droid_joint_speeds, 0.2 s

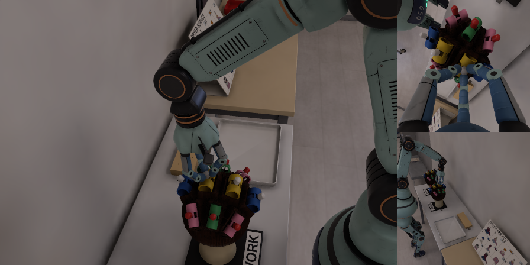R joints 4 7 115 -1 61 -4, 361 -32 282, -15 -1 -99, 99 0 -15, 11, tips 0 -13 147, 12 7 146, -11 6 147. Torso joints 307. Base. Camera 223 491 867, 21 -73 -65, -97 -23 -5

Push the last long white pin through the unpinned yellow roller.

[0.00, 0.00, 0.00, 0.00, 0.00, 0.00, 0.80, 0.000, -0.048, -0.001, 0.042, 0.024, -0.001, -0.048, 0.030, -0.001, 0.000, 0.000, 0.000, 0.00]
